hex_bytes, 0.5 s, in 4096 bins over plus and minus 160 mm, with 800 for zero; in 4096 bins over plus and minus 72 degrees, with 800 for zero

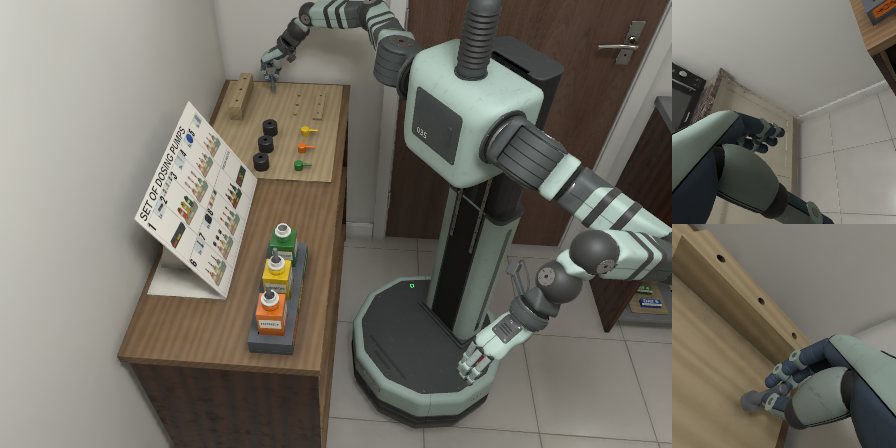R -212 995 1609, 0 100 1, -98 0 22, 4, tips 13 32 104, 20 47 105, 5 48 104, -8 35 50. L 265 874 493, -1 100 -1, 87 1 50, 81, tips 13 10 103, 18 -89 104, 3 -89 105, -11 -90 102. Base. Camera 1067, 0 73 69, 100 0 0

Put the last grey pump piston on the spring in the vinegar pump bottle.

A3C77960F7FF8016FEFFF8008008007F87F07FF8008008008008008008047FE7FF800800800000800800800800800800800800800800800800800800800
